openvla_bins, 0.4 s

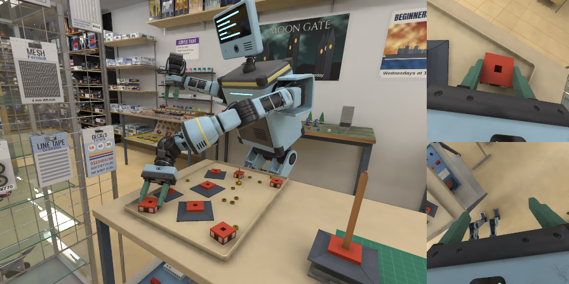R -239 -247 1218, -17 98 14, -58 -21 78, 110. L -198 190 687, -17 80 -57, -98 -7 19, 53. Base. Camera 386, 3 -97 -25

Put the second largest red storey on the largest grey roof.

128 128 128 128 128 128 255 157 94 106 130 109 123 101 128 128 128
